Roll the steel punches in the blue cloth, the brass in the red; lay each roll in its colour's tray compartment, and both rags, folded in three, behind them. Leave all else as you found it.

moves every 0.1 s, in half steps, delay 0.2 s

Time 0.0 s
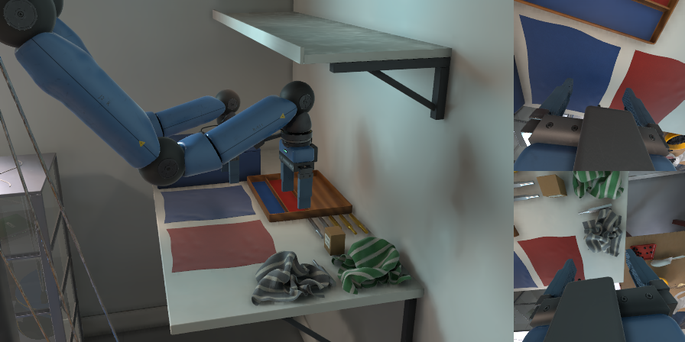C521 R521625531500600500529500404094e452590498 L479650631500600500529500404094e407599596

hold
R499500502500496500500 L494496501501496498500
R498502503500490500496 L490490505500490496500
R497502505500484500500 L483486508500484496500
R496504507500480500494 L479482511501480494500
R496504510500478500500 L478480512501478491500
R496504510500476500500 L477478514501476491500
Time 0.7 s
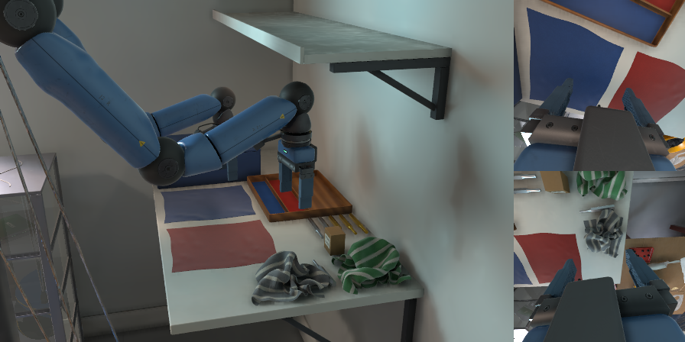C521 R521626532500600500539500408094e451590499 L476647633504600501539500408094e403601596

R496504510500474500500 L474476515500474493500
R496506510500472500493 L472476515499472490500
R496506510500472500500 L472474515497472489500
R495506511500470500500 L471474517497470489500
R495506511500468500500 L468472518497470489500
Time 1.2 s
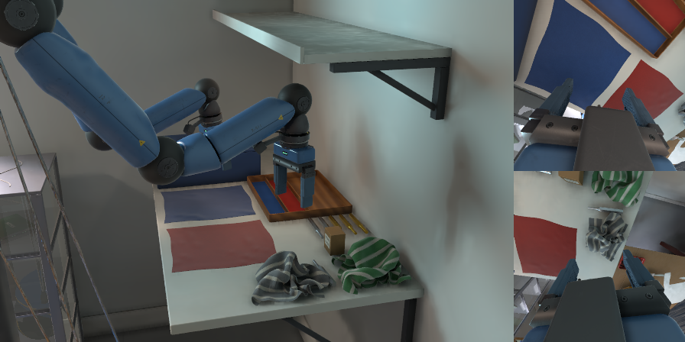C521 R520628535500600500563500422084e451590500 L468640637514599502563493422094e396603594

R495506511500468500496 L468472518497470489500
R495506511500468500500 L467472519497468489500
R495506511500468500500 L467470519496466488500
R495506511500466500500 L466470516494468487500
R494506513500466500496 L468470518494468487500
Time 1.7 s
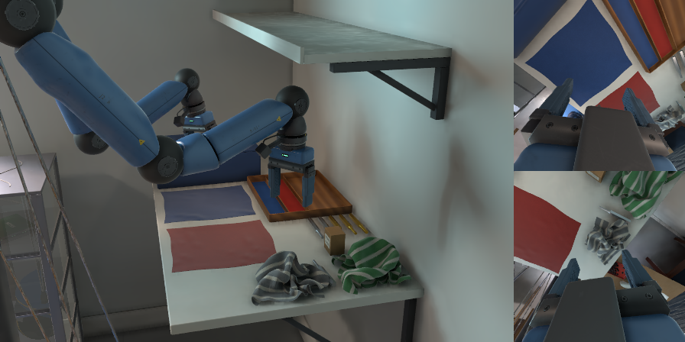C521 R519630538500600500584500446080e450590501 L459632642524597505582483445094e388605592

R494506513500468500500 L467470519494468487500
R497506512501468498500 L467470519494468487500
R497506512501468498500 L468472518491468487500
R495506511500468500497 L468472518491470487500
R495506511500468500500 L471472517491472487500
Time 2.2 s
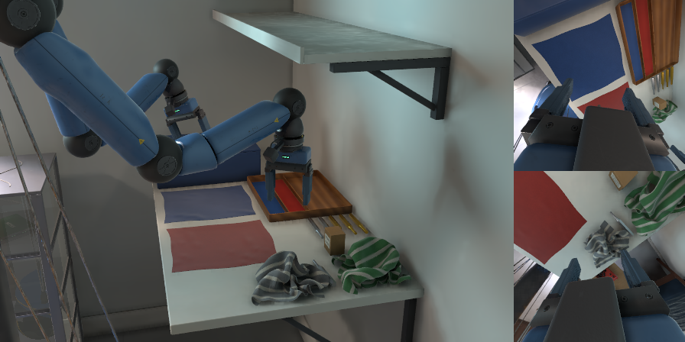C521 R517632541500600500597500474073e449590502 L450624647534594507591469474094e383607591

R496506510500470500500 L471474517491474487500
R496506510500472500500 L472476515491474487500
R496504510500474500496 L474476515492476490500
R496504510500476500500 L477478514492478490500
R497504508500478500500 L478480512492480490500
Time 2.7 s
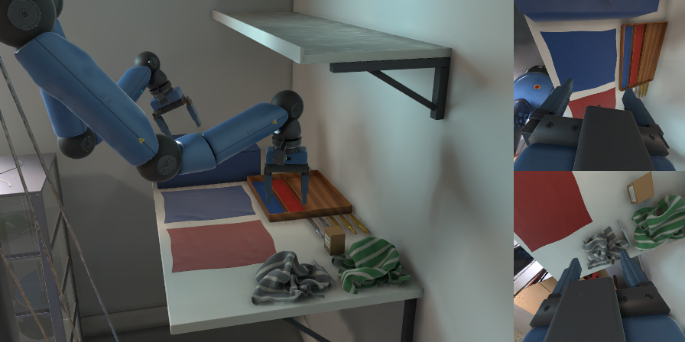C521 R517633544500600500600500502069e449590504 L442617652543590509590457499094e379607590

R497504508500480500500 L478482512492482490500
R496504507500482500496 L482484510493484493500
R497502505500484500500 L484486507494486494500
R498502503500488500500 L487488506496488495500
R499500502500492500500 L491492506498492496500
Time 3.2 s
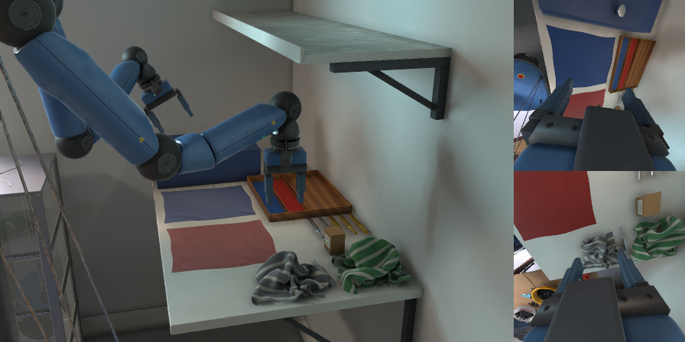C521 R516634546500600500598500518065e449590504 L438613654548587510586451515094e378607590

R500500500
hold
hold
hold
R500504500 L498504499
R500516500e500516500 L498516499e500516500
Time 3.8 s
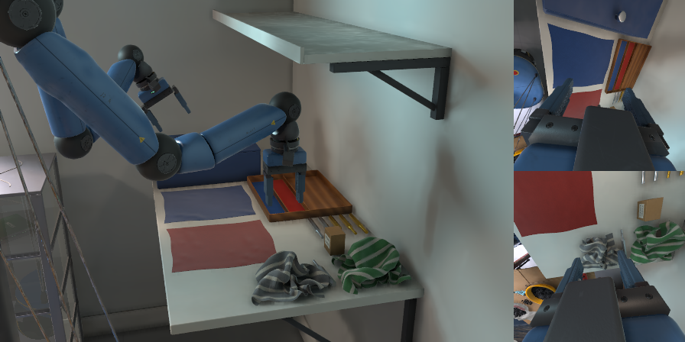C521 R516635546500600500598500522065e449590505 L437612655549587511585450519094e378607590

R500532500e500534500 L500532500e501534503
R500546500e500544500 L500546500e500544500
R500552500e498544499 L500554500e498544496
R500550500e498544499 L500550500e498542496
R498542499e500542500 L500540500e502540501
